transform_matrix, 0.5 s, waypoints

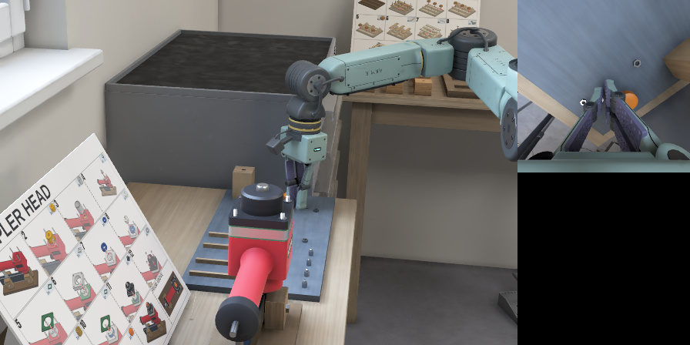R 577 -275 17, 3 0 -100, 52 -86 2, 4. Base. Camera 843 1219 628, -11 -93 -34, -99 11 3
matrix: 0.856 0.516 0.029 0.577 0.516 -0.856 -0.005 -0.275 0.023 0.019 -1.000 0.017; gripper: 0.004
base: 0.000 0.000 0.000

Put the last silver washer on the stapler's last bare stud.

matrix: 0.655 0.755 0.030 0.566 0.756 -0.655 0.003 -0.279 0.022 0.021 -1.000 0.014; gripper: 0.007
